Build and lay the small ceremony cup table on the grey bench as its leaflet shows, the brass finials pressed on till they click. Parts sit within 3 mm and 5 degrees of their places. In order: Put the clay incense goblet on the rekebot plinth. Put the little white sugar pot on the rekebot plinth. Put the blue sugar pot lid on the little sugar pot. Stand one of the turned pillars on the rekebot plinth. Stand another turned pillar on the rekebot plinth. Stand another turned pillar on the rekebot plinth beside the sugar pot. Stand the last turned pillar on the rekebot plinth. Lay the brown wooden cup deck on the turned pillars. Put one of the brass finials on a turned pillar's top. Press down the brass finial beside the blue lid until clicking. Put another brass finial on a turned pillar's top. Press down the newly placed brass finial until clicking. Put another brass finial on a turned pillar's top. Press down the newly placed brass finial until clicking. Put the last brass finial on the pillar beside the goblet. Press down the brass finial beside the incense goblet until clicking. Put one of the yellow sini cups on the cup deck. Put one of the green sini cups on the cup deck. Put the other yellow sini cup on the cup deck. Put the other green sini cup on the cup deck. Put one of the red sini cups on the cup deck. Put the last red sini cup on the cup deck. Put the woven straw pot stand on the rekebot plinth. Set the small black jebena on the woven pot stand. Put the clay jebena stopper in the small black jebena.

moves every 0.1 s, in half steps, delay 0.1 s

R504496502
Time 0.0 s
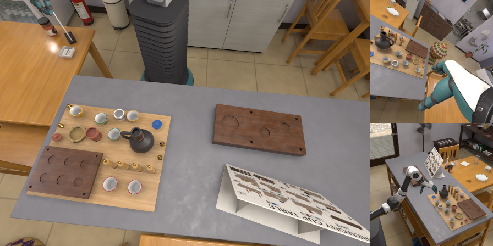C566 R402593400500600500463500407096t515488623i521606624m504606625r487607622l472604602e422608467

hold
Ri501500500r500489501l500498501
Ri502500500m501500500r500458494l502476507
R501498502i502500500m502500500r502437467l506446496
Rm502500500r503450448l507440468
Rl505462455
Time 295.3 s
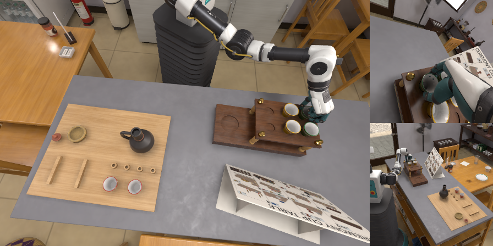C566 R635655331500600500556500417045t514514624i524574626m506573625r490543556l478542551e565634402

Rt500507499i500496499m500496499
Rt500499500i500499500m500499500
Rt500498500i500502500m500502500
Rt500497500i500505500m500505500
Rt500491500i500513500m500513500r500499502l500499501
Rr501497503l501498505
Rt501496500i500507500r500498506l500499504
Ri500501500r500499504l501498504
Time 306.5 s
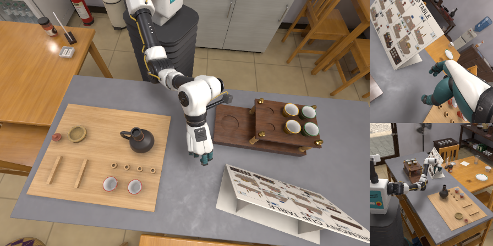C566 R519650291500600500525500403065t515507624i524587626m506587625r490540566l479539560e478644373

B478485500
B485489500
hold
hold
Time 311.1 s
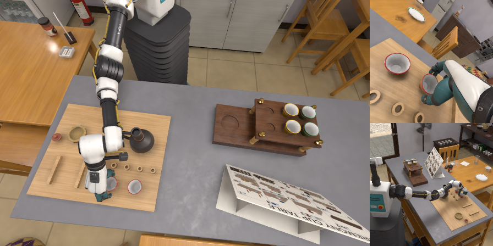C566 R432688263500600500490500400065t515507624i524587626m506587625r490540566l479539560e430639369

hold
hold
hold
R499494508
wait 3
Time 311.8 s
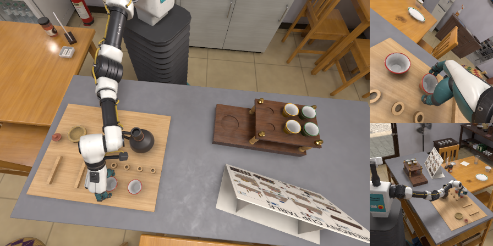C566 R432688263500600500490500401065t515507624i524587626m506587625r490540566l479539560e430639369

Rt500506500i500497499m500495500
hold
Ri500496500m500495500
Rt500504500i500494500m500495500
Rt500504500m501495500
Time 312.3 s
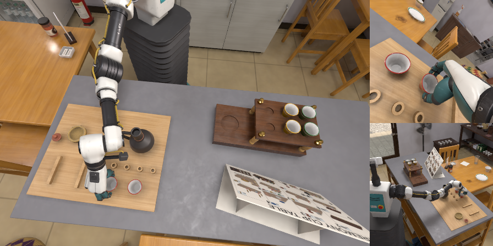C566 R432688263500600500490500401053t515513624i524581625m506580625r490540566l479539560e430639369

Rt500504500i500495500m501495500
Rt500504500i500495500m500495500
Rt500499500i500495500m500498500
Rt500504500i499499500m500498499
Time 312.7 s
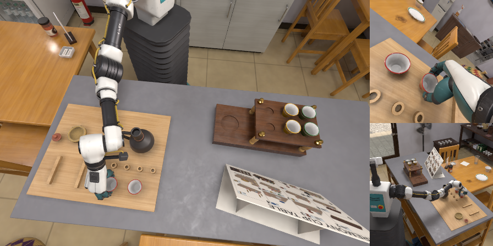C566 R432688263500600500490500401047t515514624i524576625m506576626r490540566l479539560e430639369

Rt500511499i499498500m500497499r500500497l500500498
Rt501517497i499496499m500495498l501500497
Rt501515498i500494499r500500497
R502492506t501514498i500491499m500491498r500500497l501501497
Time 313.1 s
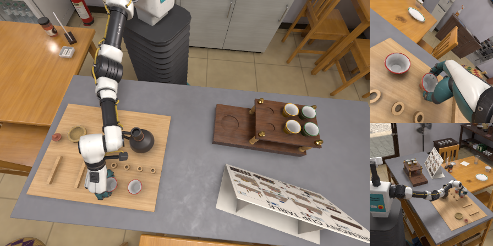C566 R432688263500600500490500401044t516518624i524577625m506576625r490540563l479539557e430639369

R509478511t500513498i499491499r500500497
R521462516r500500497l500500498
R544450529t500514498m499493499r500500497l500500498
R569446542
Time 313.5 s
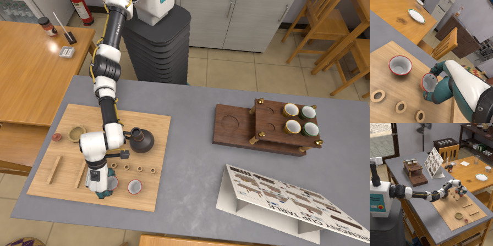C566 R436683265499600500490500401044t515517624i524576625m506575625r490540559l479540554e425639371

R584446550r500501498l500501498
R588446552
R590446551
R591446550r499501499l500501498
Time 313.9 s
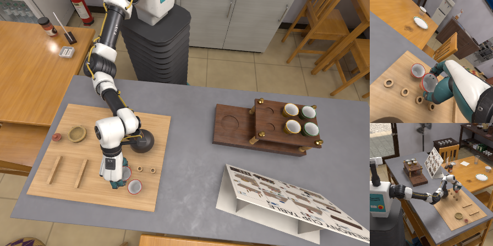C566 R453673275499600499490499401044t515517624i523576625m506575625r490541557l478541552e422641372

R593446548
R593446548
R593450551r500501499
R593454551
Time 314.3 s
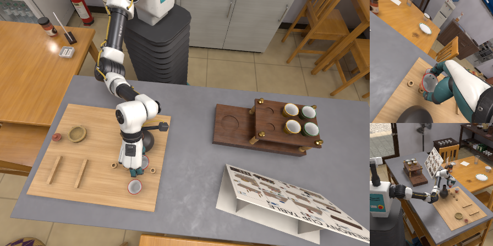C566 R473662285500600499490499401044t515517624i523576625m506575625r490542556l478542551e433646372

R595458551
R595460551
R597464553
R597468553
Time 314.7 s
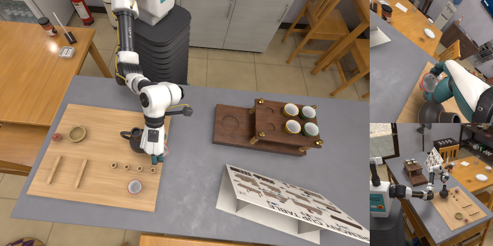C566 R490656293500600500490500401044t515517624i523576625m506575625r490543556l478542551e453651374

R600470553
R600474553
R600478553
R598482555
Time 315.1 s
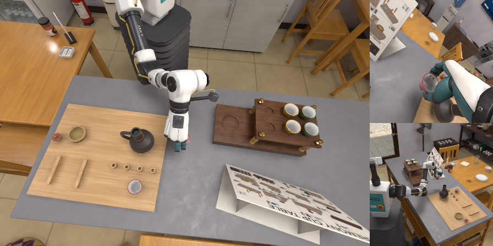C566 R509652303500600500490500401044t515517624i523576625m506575625r490543556l478542551e474652380

R598482555
R600484553
R597486553
R590486548
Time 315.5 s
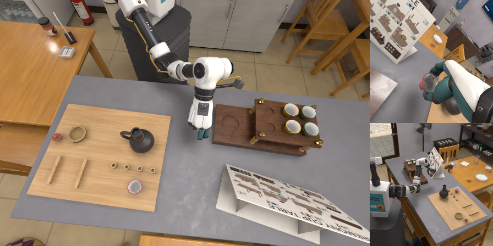C566 R529649313499600500490500401044t515517624i523576625m506575625r490543556l478542551e492649389

R571488540
R552490530
R527494517
hold
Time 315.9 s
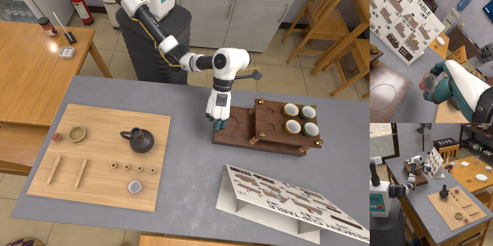C566 R540648319499600500490500401044t515517624i523576625m506575625r490543556l478542551e500645394

hold
hold
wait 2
R498498501
hold
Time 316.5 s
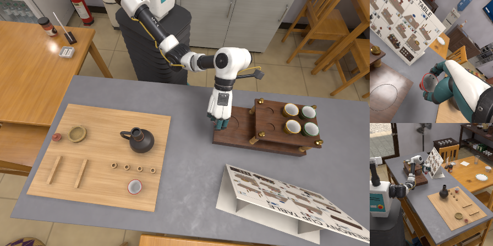C566 R540648319500600500490500401044t515517624i523576625m506575625r490543556l478542551e500645394

hold
hold
hold
B506503500
